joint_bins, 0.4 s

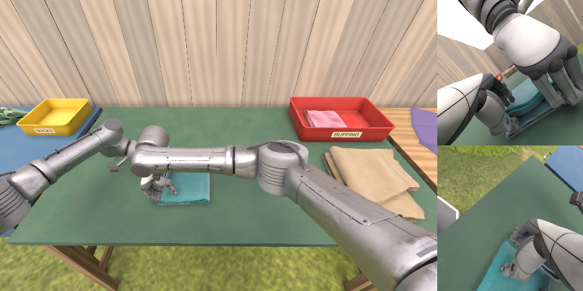R joints 71 1 -76 75 69 -78 -6, 541 179 31, 1 -48 -88, -3 88 -48, 35, tips 14 25 134, 24 76 134, 6 76 134, -12 76 131. L joints 46 47 -47 71 131 -62 -84, 653 183 33, 1 -48 -87, -2 87 -48, 33, tips 15 -26 134, 25 -76 135, 7 -75 135, -12 -76 132. Torso joints 741. Base. Head 0 43. Camera 139 2 645, 73 0 -68, 0 -100 0

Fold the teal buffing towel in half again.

128 131 129 132 128 127 129 89 128 128 128 129 127 129 128 127 129 128 128 128 128 129 127 129 127 130 130 85 128 128 128 128 128 128 128 128 128 128 128 128 128 128 128 128 128 128
